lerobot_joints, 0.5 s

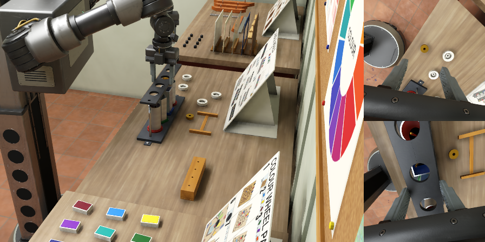R joints 114 -8 -106 103 -66 19 -59, 414 50 164, 0 0 -100, 99 -17 0, 56. L joints 133 59 -130 133 -75 14 81, 381 389 182, 0 0 -100, 97 23 0, 60. Torso joints 718. Base. Camera 600 -1370 860, -7 85 -52, 100 9 2
{"right_j1.pos": 113.9, "right_j2.pos": -8.1, "right_j3.pos": -106.1, "right_j4.pos": 103.0, "right_j5.pos": -65.9, "right_j6.pos": 18.7, "right_j7.pos": -58.8, "right_grip.pos": 51, "left_j1.pos": 133.4, "left_j2.pos": 59.5, "left_j3.pos": -129.9, "left_j4.pos": 133.2, "left_j5.pos": -75.1, "left_j6.pos": 14.3, "left_j7.pos": 81.3, "left_grip.pos": 55, "t1.pos": 718.5, "forward.pos": 0.0, "left.pos": 0.0, "turn_left.pos": 0.0}

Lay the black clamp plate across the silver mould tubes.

{"right_j1.pos": 112.0, "right_j2.pos": -8.7, "right_j3.pos": -107.4, "right_j4.pos": 102.7, "right_j5.pos": -65.3, "right_j6.pos": 16.8, "right_j7.pos": -59.3, "right_grip.pos": 41, "left_j1.pos": 133.4, "left_j2.pos": 59.5, "left_j3.pos": -129.9, "left_j4.pos": 133.3, "left_j5.pos": -75.1, "left_j6.pos": 14.2, "left_j7.pos": 81.3, "left_grip.pos": 55, "t1.pos": 718.6, "forward.pos": 0.0, "left.pos": 0.0, "turn_left.pos": 0.0}
